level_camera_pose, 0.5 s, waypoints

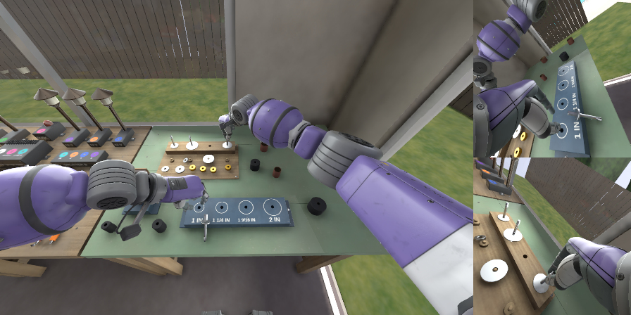R -43 446 522, -3 100 5, -50 -6 86, 0, tips 15 38 124, 16 56 125, 7 44 68, -10 40 60. L -116 430 205, 1 99 10, -89 6 -45, 10, tips 15 -29 124, 15 -64 125, 7 -43 74, -10 -40 66. Base. Head 0 48. Camera 529, 0 74 67, 100 0 0
R489612380497600505450494586000t500500500i500500500m500500500r500500500 L471607301501599510411506455010t500500500i500500500m500500500r500500500 B500500500 E500500

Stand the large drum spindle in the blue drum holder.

Rt501507498i501494498m500501496r500501499 L474610293500598520401503488010
